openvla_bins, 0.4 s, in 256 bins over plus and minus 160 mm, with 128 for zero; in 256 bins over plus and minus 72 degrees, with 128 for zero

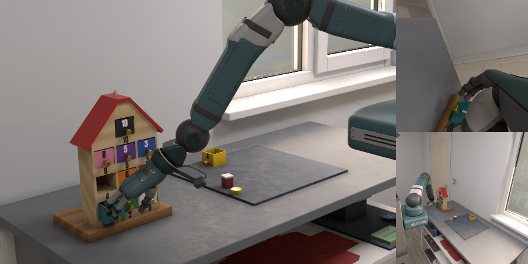R -161 184 1505, -32 71 62, -80 15 -58, 59, tips 15 10 124, 21 84 126, 4 84 126. Base. Camera 638, -3 -97 -26

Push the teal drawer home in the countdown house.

124 125 137 124 134 126 156 128 128 128 128 128 128 128 128 128 128 128 128
